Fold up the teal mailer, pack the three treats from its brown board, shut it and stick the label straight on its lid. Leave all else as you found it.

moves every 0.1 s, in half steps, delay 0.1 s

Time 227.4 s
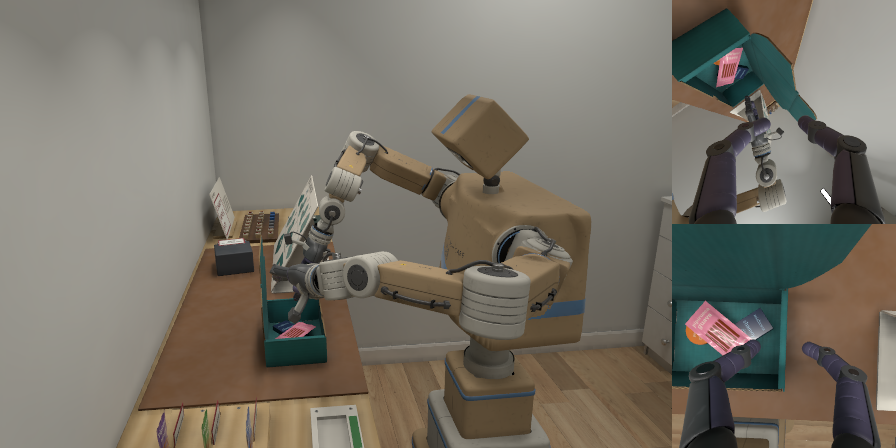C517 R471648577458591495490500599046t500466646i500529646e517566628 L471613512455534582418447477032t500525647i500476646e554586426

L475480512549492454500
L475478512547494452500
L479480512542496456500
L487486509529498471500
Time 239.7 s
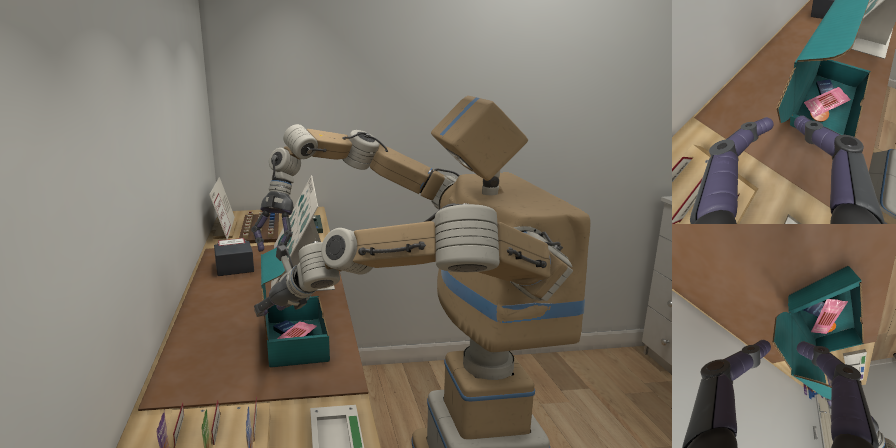C517 R453622588481588457591500459030t500476646i500523646e518567640 L464626506455564562581500559024t500520646i500480646e548566440

hold
R501514492 L497508512500498500500
R496530483500498500500 L490520523
R492536481 L485526527500498500500
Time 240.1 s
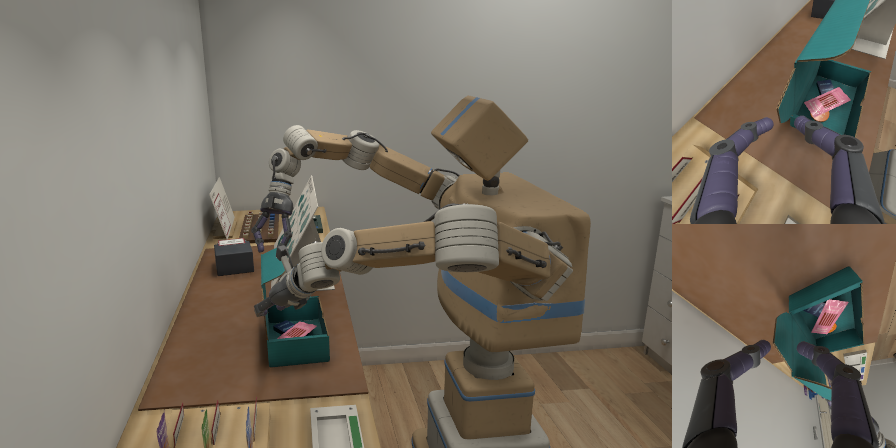C517 R453625587481588457591500459030t500476646i500523646e517569639 L464627508455564562581500559024t500520646i500480646e546567442

R492534481500498500500 L486524525500498502500
R494534481500498502500 L488522525500496502500
R496532483500498502500 L490520525
R499518490 L494512516
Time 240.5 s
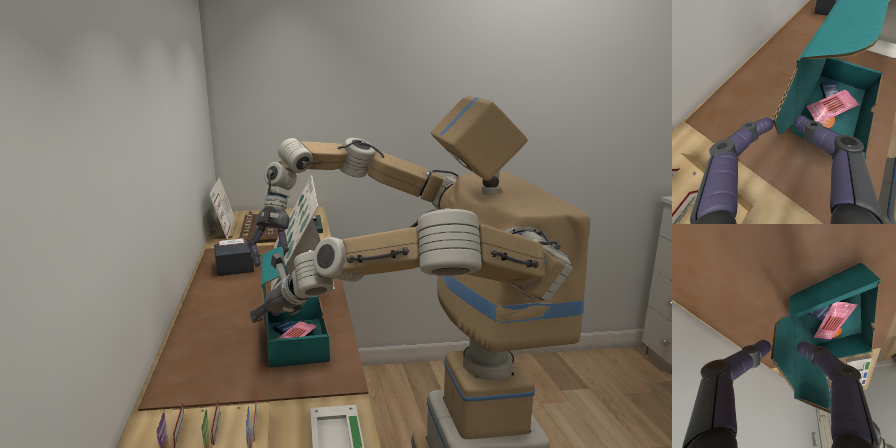C517 R450633583482588457592500461030t500476646i500523646e514573636 L460633513454564561580500561024t500520646i500480646e541570445

R502504496 L499502506
hold
hold
R504498502
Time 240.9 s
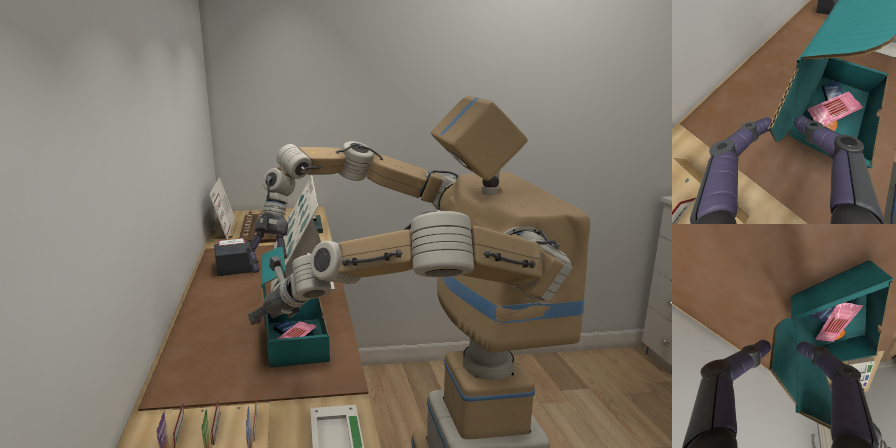C517 R450634582482588457592500461030t500476646i500523646e514574635 L459635515453564561579500561024t500520646i500480646e541571446

hold
L502498498
hold
hold
hold
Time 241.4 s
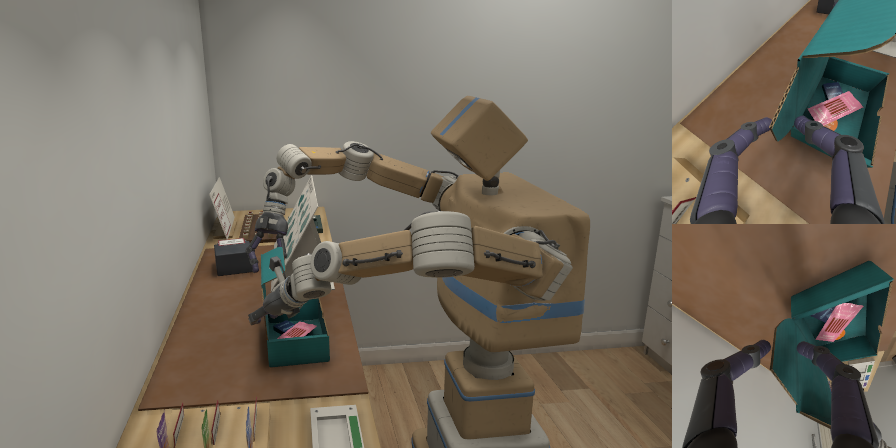C517 R450634582482588457592500461030t500476646i500523646e514574635 L459635515453564561579500561024t500520646i500480646e541571446

Rt500504500i500495500 Lt500496500i500504500
hold
Rt500504500 Lt500496500i500504500
Rt500504500i500495500 Lt500496500i500504500
Rt500504500i500495500 Lt500496500i500504500
